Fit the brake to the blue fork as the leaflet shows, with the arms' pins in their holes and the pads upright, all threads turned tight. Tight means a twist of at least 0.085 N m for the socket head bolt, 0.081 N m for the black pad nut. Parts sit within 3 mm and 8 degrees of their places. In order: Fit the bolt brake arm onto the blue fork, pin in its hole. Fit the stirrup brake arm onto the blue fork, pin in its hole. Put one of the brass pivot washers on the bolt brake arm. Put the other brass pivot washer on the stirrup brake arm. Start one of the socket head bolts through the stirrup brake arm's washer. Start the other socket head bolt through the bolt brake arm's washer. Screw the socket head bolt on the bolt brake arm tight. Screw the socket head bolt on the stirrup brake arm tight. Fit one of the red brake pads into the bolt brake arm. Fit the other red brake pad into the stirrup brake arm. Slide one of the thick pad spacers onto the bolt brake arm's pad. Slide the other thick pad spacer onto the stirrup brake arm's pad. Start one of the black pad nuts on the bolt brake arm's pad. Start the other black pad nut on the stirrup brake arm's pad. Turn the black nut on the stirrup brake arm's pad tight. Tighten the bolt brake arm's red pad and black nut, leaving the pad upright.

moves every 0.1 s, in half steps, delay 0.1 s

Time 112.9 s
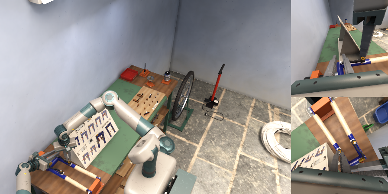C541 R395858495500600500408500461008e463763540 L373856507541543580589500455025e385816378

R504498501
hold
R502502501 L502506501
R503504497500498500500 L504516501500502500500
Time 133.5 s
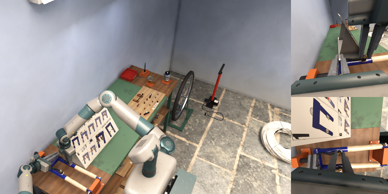C541 R396864495500600500578500437016e461754532 L373861508541542581589500455009e386820379

R502496501500474500500
R502496501500430500500
R502498501500388500500
R504498501500366500500
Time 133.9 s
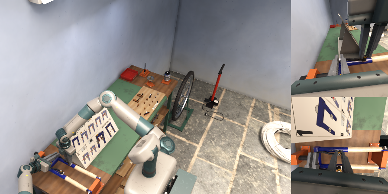C541 R395863495500600500586500449016e461755533 L373861508541542581589500455009e386820379

R504500501500360500500
R502498501500358500500
R502500499500358500500e499534516
R502498499500358500500
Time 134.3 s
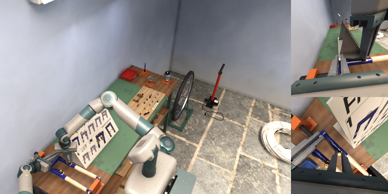C541 R396863495500600500596500527016e461762538 L373861508541542581589500455009e386820379

R502498499500360500500
R502498499500360500500
R502500501500360500500
R504498501500358500500
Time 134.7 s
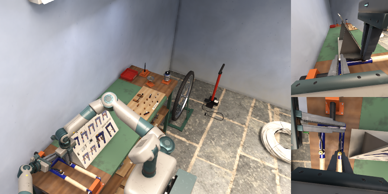C541 R395863495500600500544500590016e461767540 L373861508541542581589500455009e386820379

R504498501500358500500e499530510
R502498501500358500500
R502500501500358500500
R502500499500360500500
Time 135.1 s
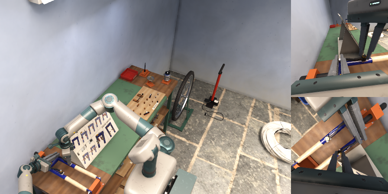C541 R396863495500600500462500592016e462771543 L373861508541542581589500455009e386820379

R502498499500360500500e498526506
R504498499500360500500
R502498501500358500500
R502498501500358500500e499520504
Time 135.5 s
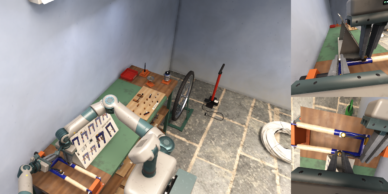C541 R396864495500600500406500533016e462775544 L373861508541542581589500455009e386820379

R502498501500358500500
R502498501500358500500
R502498501500358500500
R502498499500360500500e496518499
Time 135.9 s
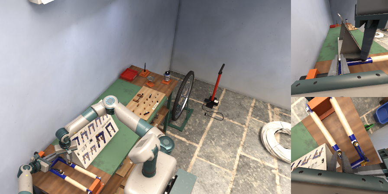C541 R395863495500600500413500451016e462778546 L373861508541542581589500455009e386820379

R502500499500360500500
R502498499500360500500
R502498499500358500500
R504498501502358501500e496516499
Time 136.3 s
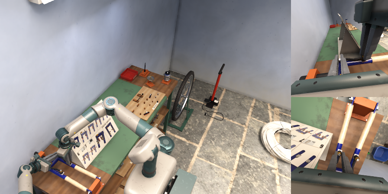C541 R395864495500600500478500402016e462781546 L373861508541542581589500455009e386820379

R504498501502384501500
R504498501500428500500
R502498501500470500500
hold
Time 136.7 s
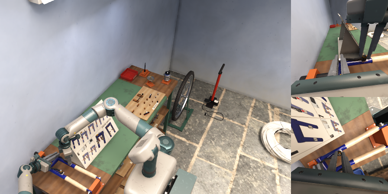C541 R396863495500600500547500412016e462783546 L373861508541542581589500455009e386820379

hold
R502498499
hold
hold
R502498499
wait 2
R502498499500500500484
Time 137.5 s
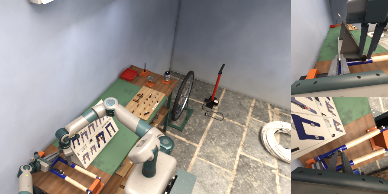C541 R395863495500600500550500413016e462783546 L373861508541542581589500455009e386820379

hold
hold
hold
R503498497500526500500
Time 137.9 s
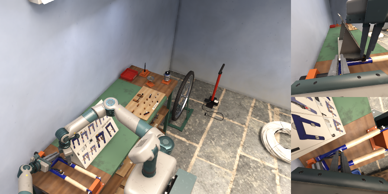C541 R395863495500600500550500413009e462783546 L373861508541542581589500455009e386820379

R503498497500570500500
R503498497500612500500e497494495
R503498497500634500500
R503498497500640500500e496488493
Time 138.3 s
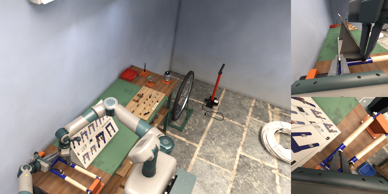C541 R395863495500600500510500400009e462782546 L373861508541542581589500455009e386820379

R503498497499642502500
R503498497499642502500
R503498497499642502500e496488493
R503498497498642499500
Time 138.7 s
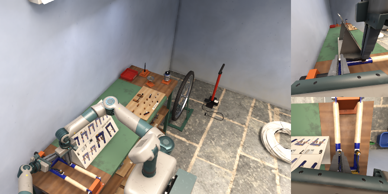C541 R395863495500600501432500427009e462780546 L373861508541542581589500455009e386820379

R503498497498642499500
R503498497498642501500e496486493
R503498497499642502500
R503498497500642500500
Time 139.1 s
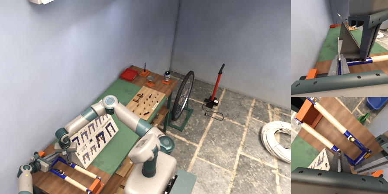C541 R395863495500600500400500502009e462777545 L373861508541542581589500455009e386820379

R503498497500642500500
R503498497500642500500e498484491
R503498497499642502500
R503498497499642502500
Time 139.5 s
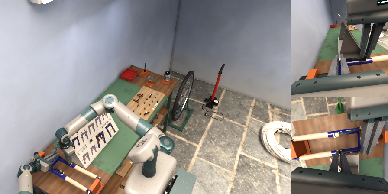C541 R395863495500600500435500576009e462774544 L373861508541542581589500455009e386820379

R503498497500642500500e496478486
R503498497500642500500
R503498497500642500500
R503498497500642500500
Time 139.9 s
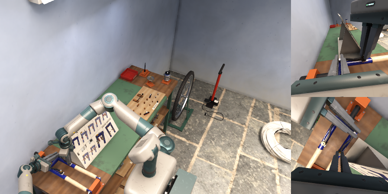C541 R395863495500600500514500599009e462769542 L373861508541542581589500455009e386820379

R503498497500642500500
R503498497500642500500e497474482
R503498497500642500500
R503498497500640500500
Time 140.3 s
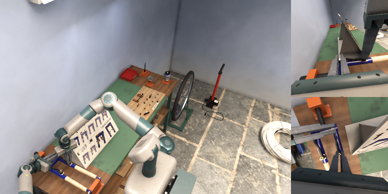C541 R395863495500600500583500555009e461765540 L373861508541542581589500455009e386820379

R503498497500640500500
R503498497500642500500
R503498497500642500500e493468469
R503498497500616500500
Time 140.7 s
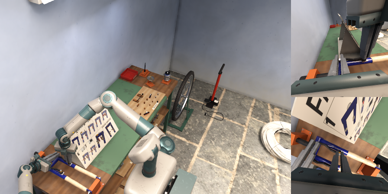C541 R395863495500600500597500474009e461759536 L373861508541542581589500455009e386820379

R503498497500572500500
hold
hold
hold
